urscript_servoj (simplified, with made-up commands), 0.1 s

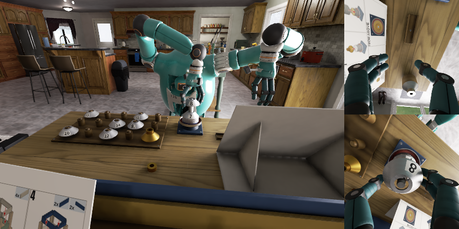R joints 150 21 -102 93 -54 68 129, 371 116 136, 4 -6 -100, -77 64 -7, 73, tips 0 -46 146, 12 44 147, -12 43 147. L joints 134 105 -97 110 -70 96 -131, 415 398 204, 0 -1 -100, -95 -30 0, 57, tips 0 37 146, 12 -37 147, -12 -37 147. Torso joints 413. Base. Camera 1119 260 423, -86 -28 -42, -31 95 0
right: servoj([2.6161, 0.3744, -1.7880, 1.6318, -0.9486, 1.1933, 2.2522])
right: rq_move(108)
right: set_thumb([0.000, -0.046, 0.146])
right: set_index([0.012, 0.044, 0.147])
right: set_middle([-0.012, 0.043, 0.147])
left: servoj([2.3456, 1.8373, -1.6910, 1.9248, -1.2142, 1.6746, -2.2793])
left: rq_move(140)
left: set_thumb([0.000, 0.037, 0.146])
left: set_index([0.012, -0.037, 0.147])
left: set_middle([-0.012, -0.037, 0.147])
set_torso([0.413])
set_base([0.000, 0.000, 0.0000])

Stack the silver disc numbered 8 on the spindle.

right: servoj([2.5930, 0.3531, -1.8085, 1.6362, -0.9705, 1.1656, 2.2685])
right: rq_move(138)
right: set_thumb([0.000, -0.038, 0.145])
right: set_index([0.012, 0.038, 0.147])
right: set_middle([-0.012, 0.038, 0.147])
left: rq_move(141)
left: set_index([0.012, -0.036, 0.147])
set_base([0.000, 0.000, -0.0001])
